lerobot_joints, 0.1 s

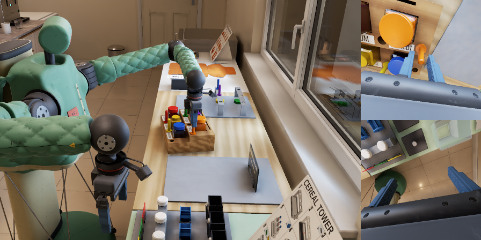R joints 15 110 -7 105 110 -92 12, 564 -686 292, 0 0 -100, 0 -100 0, 110. L joints 100 46 -94 120 98 -90 93, 648 135 147, 0 0 -100, 33 -95 0, 28. Torso joints 500. Base. Camera 825 -1337 860, -14 89 -43, 99 17 2
{"right_j1.pos": 14.6, "right_j2.pos": 109.6, "right_j3.pos": -7.2, "right_j4.pos": 105.4, "right_j5.pos": 110.3, "right_j6.pos": -92.3, "right_j7.pos": 12.2, "right_grip.pos": 100, "left_j1.pos": 99.9, "left_j2.pos": 46.1, "left_j3.pos": -93.6, "left_j4.pos": 120.1, "left_j5.pos": 97.6, "left_j6.pos": -89.5, "left_j7.pos": 92.8, "left_grip.pos": 26, "t1.pos": 500.4, "forward.pos": 0.0, "left.pos": 0.0, "turn_left.pos": 0.0}

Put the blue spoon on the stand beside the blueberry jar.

{"right_j1.pos": 14.7, "right_j2.pos": 109.6, "right_j3.pos": -7.3, "right_j4.pos": 105.4, "right_j5.pos": 110.3, "right_j6.pos": -92.3, "right_j7.pos": 12.2, "right_grip.pos": 100, "left_j1.pos": 100.7, "left_j2.pos": 46.2, "left_j3.pos": -92.8, "left_j4.pos": 120.0, "left_j5.pos": 98.6, "left_j6.pos": -90.4, "left_j7.pos": 92.5, "left_grip.pos": 26, "t1.pos": 500.5, "forward.pos": 0.0, "left.pos": 0.0, "turn_left.pos": 0.0}
